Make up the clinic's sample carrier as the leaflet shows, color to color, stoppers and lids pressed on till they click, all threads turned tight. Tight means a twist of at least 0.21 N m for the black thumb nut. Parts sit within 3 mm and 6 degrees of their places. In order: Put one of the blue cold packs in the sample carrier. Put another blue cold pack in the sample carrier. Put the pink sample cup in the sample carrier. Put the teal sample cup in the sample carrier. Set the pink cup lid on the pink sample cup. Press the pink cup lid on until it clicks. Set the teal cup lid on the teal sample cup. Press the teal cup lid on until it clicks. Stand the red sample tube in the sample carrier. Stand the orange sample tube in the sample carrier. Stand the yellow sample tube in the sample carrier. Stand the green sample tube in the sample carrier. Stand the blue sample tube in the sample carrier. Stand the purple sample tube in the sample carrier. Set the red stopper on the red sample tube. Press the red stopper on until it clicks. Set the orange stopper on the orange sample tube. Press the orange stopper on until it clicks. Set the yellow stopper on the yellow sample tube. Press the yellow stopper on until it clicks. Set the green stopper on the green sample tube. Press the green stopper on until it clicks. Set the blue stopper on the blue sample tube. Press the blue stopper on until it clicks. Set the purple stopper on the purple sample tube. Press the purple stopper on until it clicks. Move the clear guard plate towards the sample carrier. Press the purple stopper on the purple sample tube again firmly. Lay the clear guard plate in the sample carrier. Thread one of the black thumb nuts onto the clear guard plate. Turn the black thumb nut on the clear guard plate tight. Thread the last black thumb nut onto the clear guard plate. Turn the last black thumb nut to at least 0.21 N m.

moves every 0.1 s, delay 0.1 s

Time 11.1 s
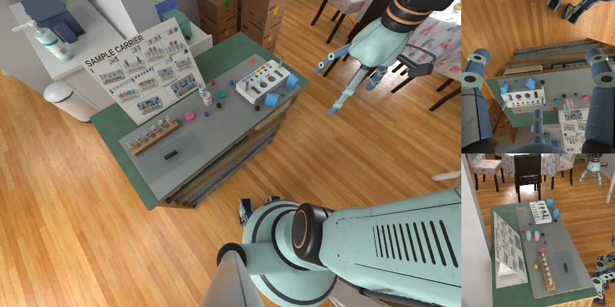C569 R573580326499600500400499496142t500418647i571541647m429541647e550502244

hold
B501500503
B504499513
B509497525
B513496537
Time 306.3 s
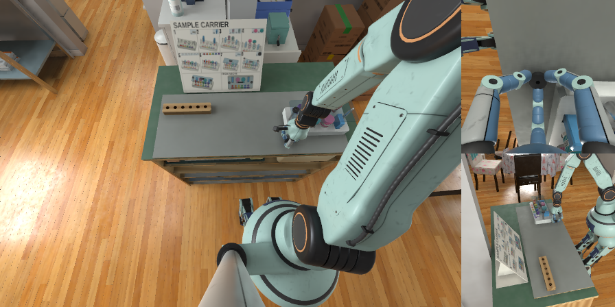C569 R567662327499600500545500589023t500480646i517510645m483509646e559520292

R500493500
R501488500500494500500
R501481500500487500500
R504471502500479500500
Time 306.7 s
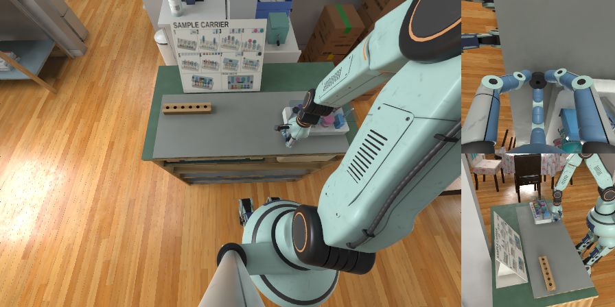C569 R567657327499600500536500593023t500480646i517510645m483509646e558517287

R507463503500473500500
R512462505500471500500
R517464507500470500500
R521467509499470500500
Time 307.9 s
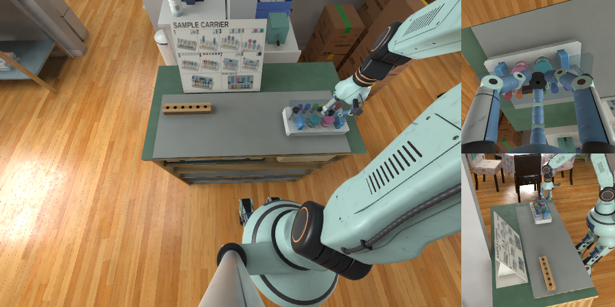C569 R600622341499600500417500556023t500480646i517510645m483510646e566512277

R537495515500470500500
R538497515500470499500
R538498516500471499500
R537500516500471500500i495496498
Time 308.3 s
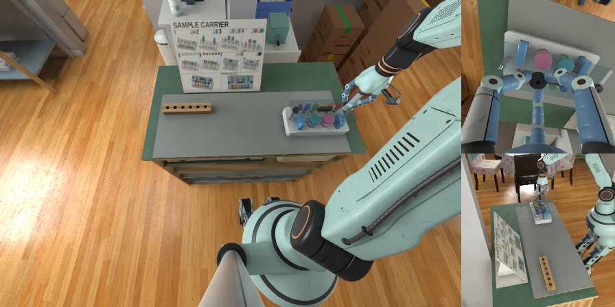C569 R617621348500600499401500514023t500480646i517510645m483510646e574518284

R537503516500470500500
R532509514500473499500
R525515510500476499500
R515517506501481500500
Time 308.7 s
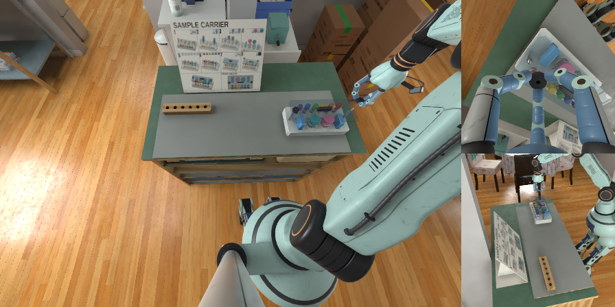C569 R631624353500600499404499472023t500480646i517509646m483510646e583526291

R507515503501487500500
R502509501501494499500
R499503500500498499500
hold
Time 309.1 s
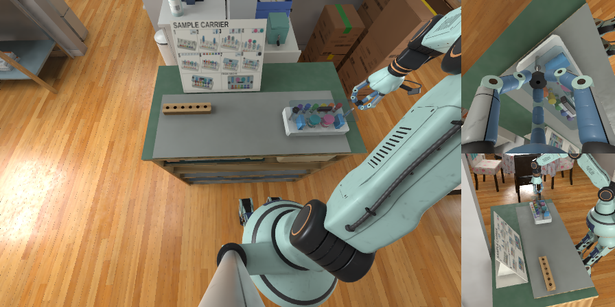C569 R633629354500600499408500461023t500480646i517509646m483510646e585528293

hold
hold
R500501500i493497497m505496498
R500502500
R500503501
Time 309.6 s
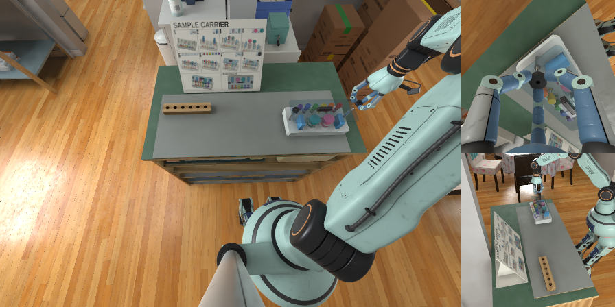C569 R633629354500600500408500461023t500480646i517510646m483509646e585528293

R500503501
R500504501
R500505500
R500505500
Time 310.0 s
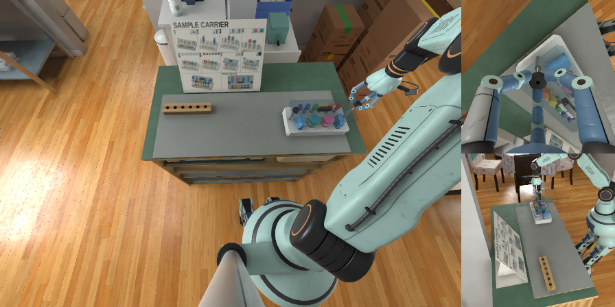C569 R633631355500600499408500461023t500480646i516510646m482509646e586529294

R500504500
R500505500
R500505500
R500505500
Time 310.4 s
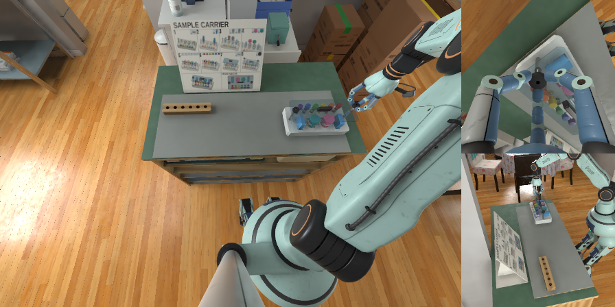C569 R633633355500600499408500461023t500480646i516510646m482509646e586530294

R500505500t500505497i495496497m507497497
R500505499
R500505499
R500505500
